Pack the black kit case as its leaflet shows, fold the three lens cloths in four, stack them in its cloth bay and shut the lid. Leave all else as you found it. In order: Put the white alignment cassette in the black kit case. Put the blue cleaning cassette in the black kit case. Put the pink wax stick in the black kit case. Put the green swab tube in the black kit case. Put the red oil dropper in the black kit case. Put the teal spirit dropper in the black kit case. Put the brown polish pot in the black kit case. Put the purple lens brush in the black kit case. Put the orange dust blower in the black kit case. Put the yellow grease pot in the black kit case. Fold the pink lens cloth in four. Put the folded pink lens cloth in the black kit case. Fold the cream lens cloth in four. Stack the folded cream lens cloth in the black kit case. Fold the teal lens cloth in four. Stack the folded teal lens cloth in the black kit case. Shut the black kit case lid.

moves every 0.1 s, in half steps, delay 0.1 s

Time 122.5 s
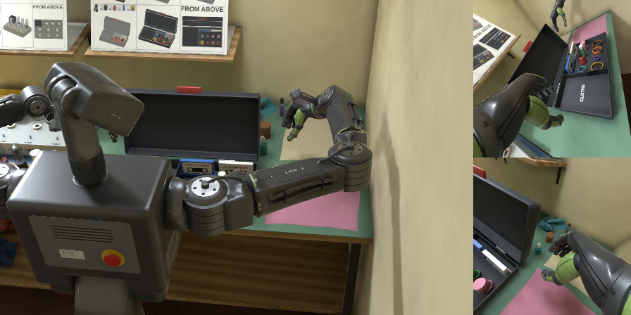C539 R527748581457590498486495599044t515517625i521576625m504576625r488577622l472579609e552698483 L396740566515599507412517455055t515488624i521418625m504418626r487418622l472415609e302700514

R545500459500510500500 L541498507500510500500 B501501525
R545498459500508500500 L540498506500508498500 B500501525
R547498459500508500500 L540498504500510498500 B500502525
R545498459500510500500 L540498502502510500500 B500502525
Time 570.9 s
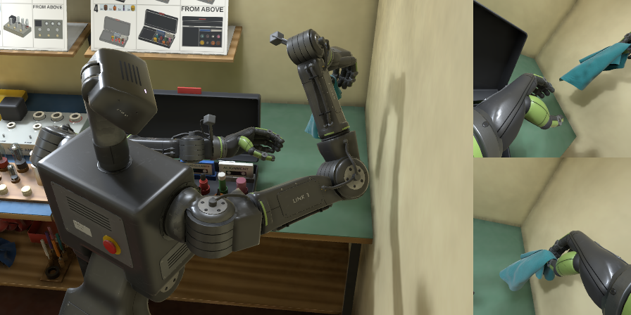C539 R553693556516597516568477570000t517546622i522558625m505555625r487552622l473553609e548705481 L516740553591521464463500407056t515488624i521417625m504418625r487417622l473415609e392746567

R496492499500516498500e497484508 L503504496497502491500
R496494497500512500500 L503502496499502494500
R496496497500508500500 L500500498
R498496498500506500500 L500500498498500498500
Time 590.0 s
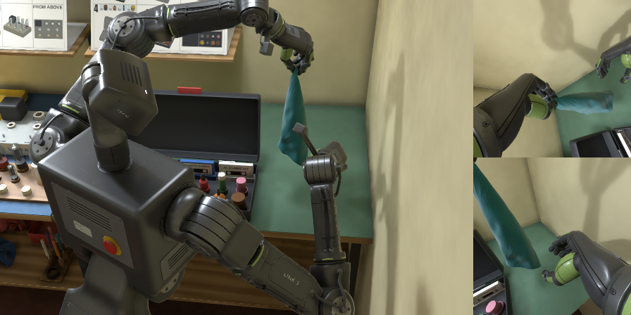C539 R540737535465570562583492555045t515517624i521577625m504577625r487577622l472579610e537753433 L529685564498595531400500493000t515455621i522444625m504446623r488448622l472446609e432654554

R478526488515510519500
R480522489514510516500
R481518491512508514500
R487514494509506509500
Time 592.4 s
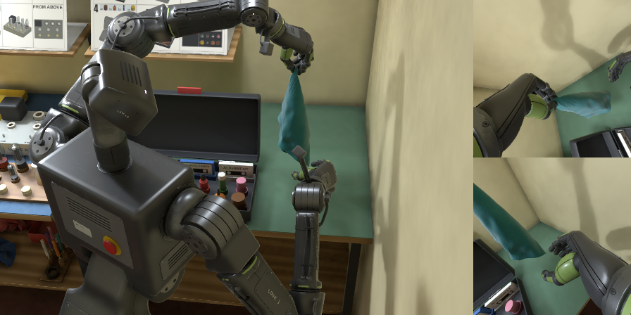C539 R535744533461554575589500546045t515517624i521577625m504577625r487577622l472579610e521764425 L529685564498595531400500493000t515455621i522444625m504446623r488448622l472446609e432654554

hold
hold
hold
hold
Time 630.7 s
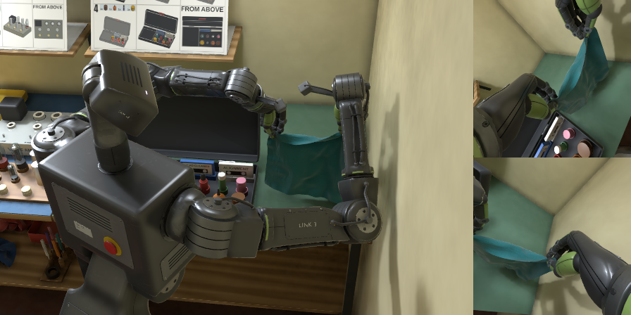C539 R559723546500600500529500596000t516546621i520557625m504554624r487552622l472554609e553720463 L515727553500600500436500423000t517456622i522442625m504447624r488447622l472446609e433697570

hold
hold
hold
hold
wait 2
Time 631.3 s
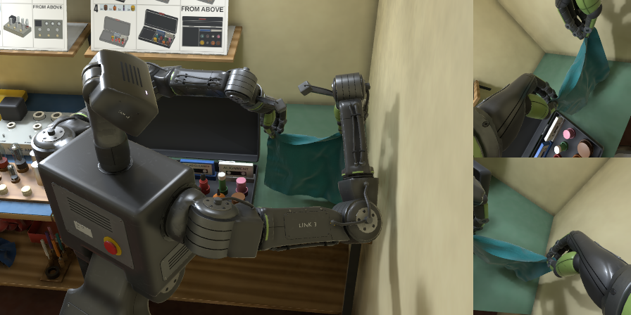C539 R559723546500600500529500596000t516546621i520557625m504554624r487552622l472554609e553720463 L515727553500600500436500423000t517456622i522442625m504447624r488447622l472446609e433697570

hold
hold
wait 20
R496498497 L497498495
R497498493 L498500489
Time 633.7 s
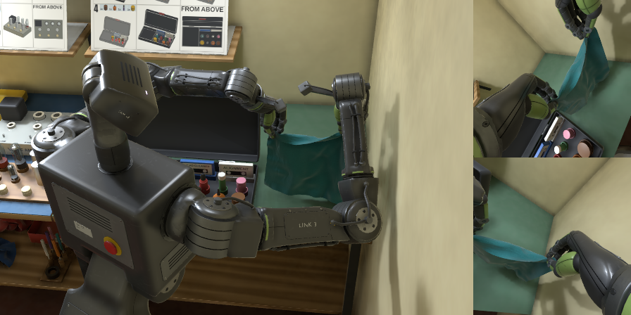C539 R559723546500600500529500596000t516546621i520557625m504554624r487552622l472554609e553720463 L515727553500600500436500423000t517456622i522442625m504447624r488447622l472446609e433697570

R498496489 L499500482502498500500
R498496486500498500500 L500500474
R497496481 L499502467500498500500
R497496479498498500500 L500504464500496500500e518486487
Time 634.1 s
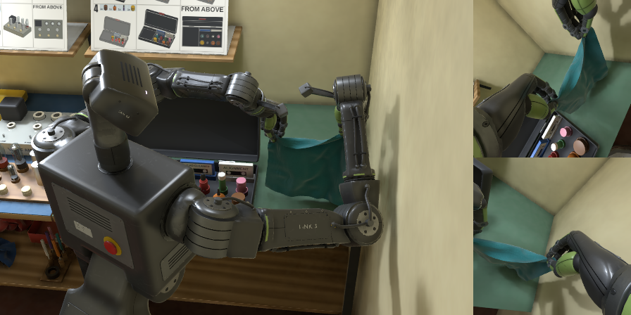C539 R559723544500600500528500596000t516546621i520557625m504554624r487552622l472554609e553720462 L515728549500600500437500422000t517456622i522442625m504447624r488447622l472446609e435697569

R497496479 L498504461e516472486
R497496481 L498502463500498500500e516478486
R497498481 L497506465500498500500e519492485
R499496484 L497502469500496500500e516488486
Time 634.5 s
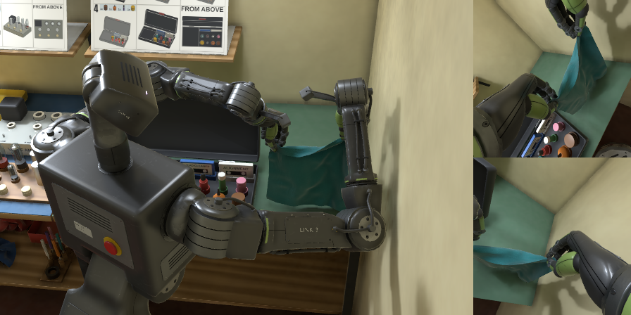C539 R559722540500600499527501596000t516546621i520557625m504554624r487552622l472554609e554721458 L516729541500600500439500421000t517456622i522442625m504447624r488447622l472446609e438693566

R498502486 L497506469e514478486
R496500485 L496504471500498500500e512470486
R496502485 L496506473500498500500e512476486
R498500488 L496506475e512482486
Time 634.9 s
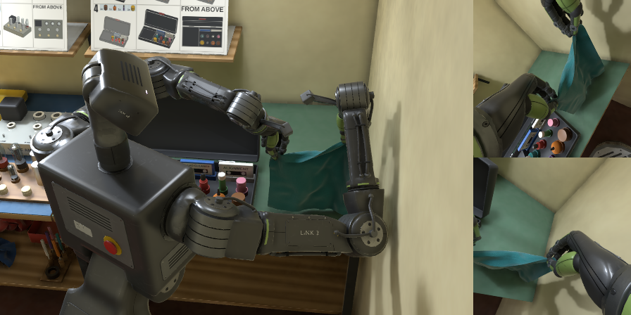C539 R559723536500600499528501596000t516546621i520557625m504554624r487552622l472554609e555721455 L516731535500600501440500420000t517456622i522442625m504447624r488447622l472446609e441689564

R497504491 L495508481500498500500e510488489
R499508496 L496510487e507490491
R500510500 L497510495
R499514504 L498512502
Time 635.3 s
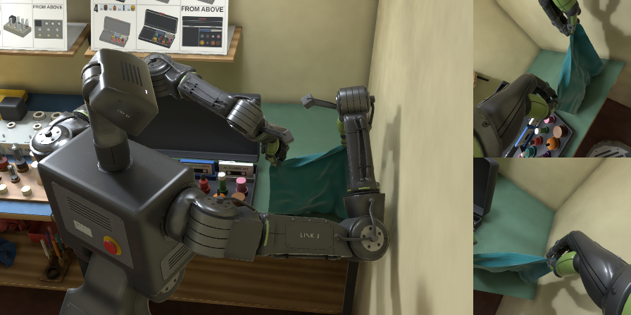C539 R559725535500600499527501596000t516546621i520557625m504554624r487552622l472554609e555722453 L515733531500600501441501419000t517456622i522442625m504447624r488447622l472446609e442685561

R499514506 L499512508
R499514508 L498514512
R500514512 L497516516
R500514514 L499516518
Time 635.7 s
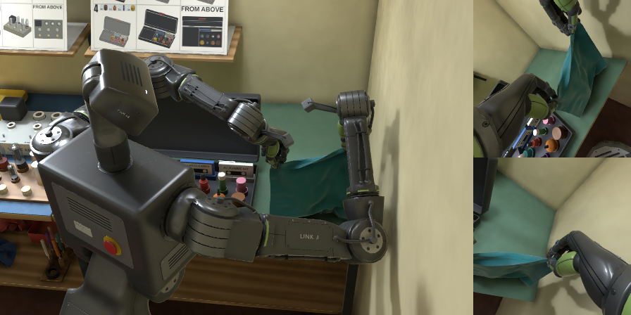C539 R560728536500600499528501596000t516546621i520557625m504554624r487552622l472554609e554724453 L516737533500600501441500419000t517456622i522442625m504447624r488447622l472446609e442687562

R500514514 L499516520
R500514514 L499516520
R500516514 L499516520
R502514514 L499516520
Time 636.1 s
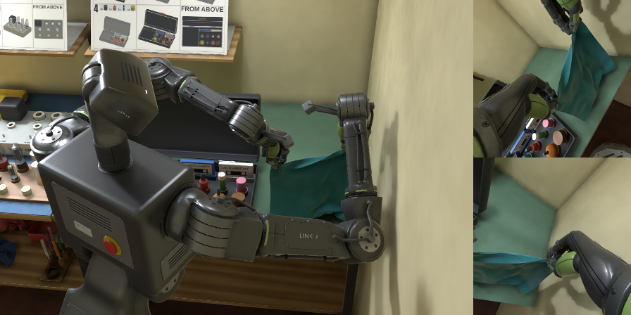C539 R560732540500600499527501596000t516546621i520557625m504554624r487552622l472554609e554725454 L516741538500600501441500419000t517456622i522442625m504447624r488447622l472446609e440689564

R502514514 L499516520
R500514514 L501516522
R498514512 L501514522
R500512512 L501514522
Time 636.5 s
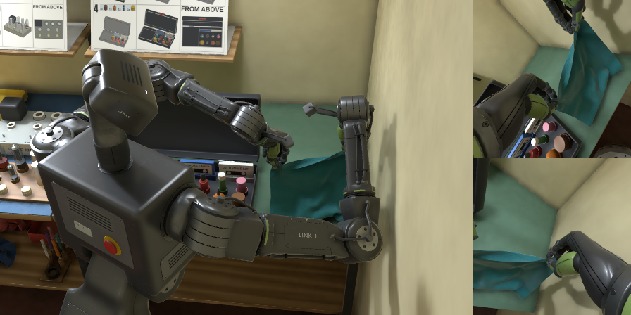C539 R561736543500600499527501596000t516546621i520557625m504554624r487552622l472554609e553727456 L517745542499600501441500419000t517456622i522442625m504447624r488447622l472446609e439692566

R500512512 L499514522
R500510512 L499514522
R498508510 L501512520
R499508508 L499508516
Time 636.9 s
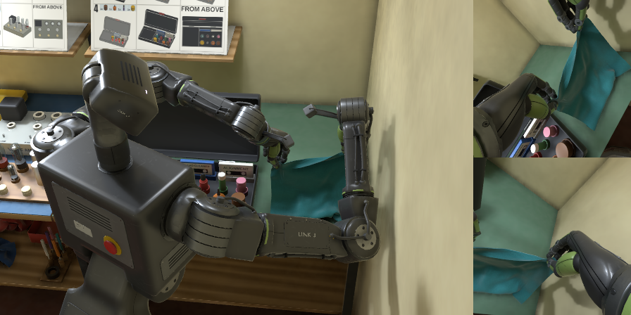C539 R562739546500600499527501596000t516546621i520557625m504554624r487552622l472554609e552728457 L517748547500600501441500419000t517456622i522442625m504447624r488447622l472446609e437694567

R499506506 L498506512
R497502504 L499502506
L498500502
L498498500
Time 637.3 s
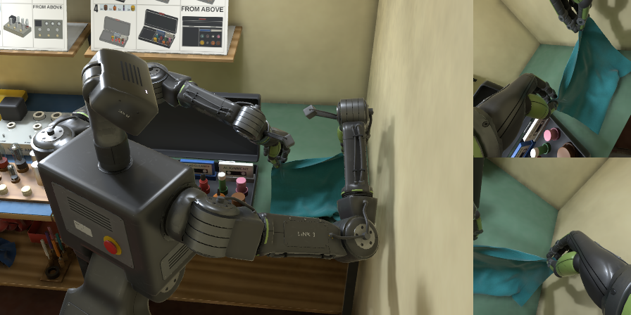C539 R562740547500600499527501596000t516546621i520557625m504554624r487552622l472554609e551728458 L518750550499600501441500419000t517456622i522442625m504447624r488447622l472446609e436695568

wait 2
R500498502 L498498502
R499498504500498500500 L497498506e500496500
R500498510 L498498514e498494502
R500498514502498498500 L499496518
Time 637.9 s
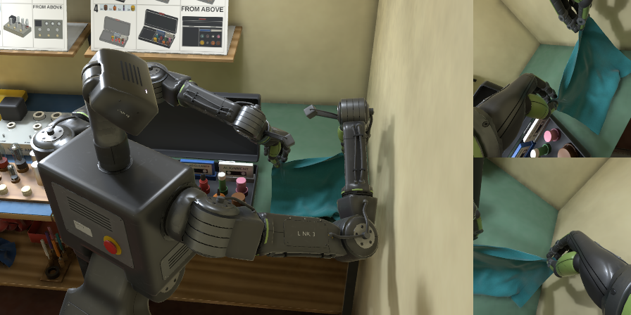C539 R562740548500600499527501596000t516546621i520557625m504554624r487552622l472554609e551728459 L518750550500600501441500419000t517456622i522442625m504447624r488447622l472446609e436695568

R501498518502496498500 L499498522498498498500
R503498519500496500500 L498498524
R503496521500496500500 L498498526
R503496521 L500498526
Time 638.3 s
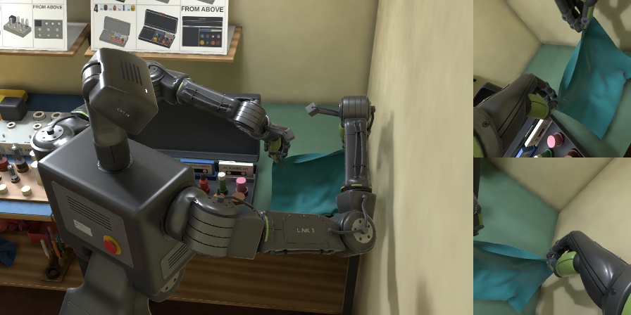C539 R563741552500600500524500597000t516546621i520557625m504554624r487552622l472554609e551727462 L518750556500600500442500419000t517456622i522442625m504447624r488447622l472446609e434695569

R503498519502498498500 L501498522
R504498515502498498500 L499496518
R500498510500498500500 L498496514
R499496506500498500500 L497498508
